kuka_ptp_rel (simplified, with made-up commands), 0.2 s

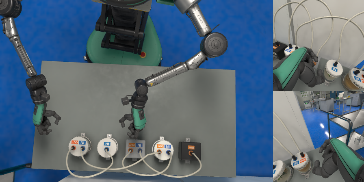R joints 82 49 -88 86 45 -32 104, 682 -164 185, 35 64 -68, 88 -47 2, 14, tips 17 26 107, 17 68 108, 6 43 74, -10 40 66, -21 39 60. L joints 84 48 -93 102 24 -57 138, 638 135 186, 52 -52 -68, -71 -70 -1, 15, tips 17 -26 106, 17 -68 108, 7 -44 74, -10 -40 66, -22 -39 60. Torso joints 283. Base. Camera 657 169 1474, -15 -1 -99, -19 98 2

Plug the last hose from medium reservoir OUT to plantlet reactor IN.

R: PTP_REL {A1 0.00, A2 0.84, A3 0.17, A4 1.01, A5 -0.02, A6 -0.22, A7 0.03}
R: GRIP(14.5)
L: PTP_REL {A1 0.07, A2 0.66, A3 0.16, A4 0.91, A5 0.07, A6 -0.30, A7 -0.07}
L: GRIP(14.8)
